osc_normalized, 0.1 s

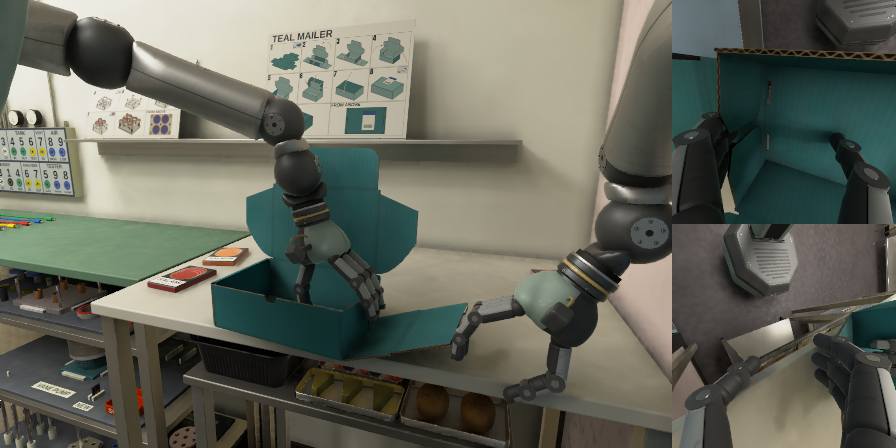R 425 -462 28, -9 58 -81, 18 81 56, 58, tips 0 -36 145, 23 41 147, 0 39 147, -23 44 147. L 497 -228 41, -3 -31 -95, 9 95 -31, 107, tips 0 63 146, 23 -65 148, 0 -61 148, -23 -62 148. Base. Camera -68 -441 315, 91 35 -21, 36 -93 0

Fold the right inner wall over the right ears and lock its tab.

[0.007, 0.044, 0.051, 0.054, -0.025, -0.008, 0.43, 0.000, 0.022, -0.009, 0.000, -0.021, -0.001, 0.000, -0.022, -0.001, 0.000, -0.028, -0.004, 0.000, 0.000, 0.000, 0.000, 0.000, 0.000, -0.68, 0.000, 0.008, -0.003, 0.000, 0.000, 0.000, 0.000, -0.007, -0.003, 0.000, 0.000, 0.000, 0.000, 0.000, 0.000]
